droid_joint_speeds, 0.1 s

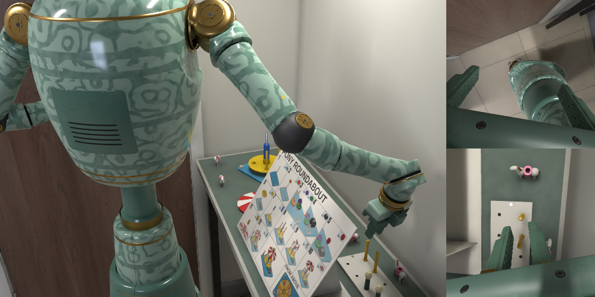R joints -42 35 53 56 103 -89 89, -9 -651 122, 23 21 -95, 67 -74 0, 22. L joints -11 37 -37 130 46 -105 -104, 236 198 177, 21 -3 -98, -12 -99 0, 110. Torso joints 554. Base. Camera -1016 -500 866, 86 21 -46, 22 -98 -4

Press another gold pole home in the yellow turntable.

[0.08, -0.03, -0.06, -0.04, -0.08, 0.07, -0.03, 0.79, 0.01, 0.00, 0.00, -0.01, 0.01, 0.00, 0.00, 0.00, 0.000, 0.000, 0.000, 0.00]
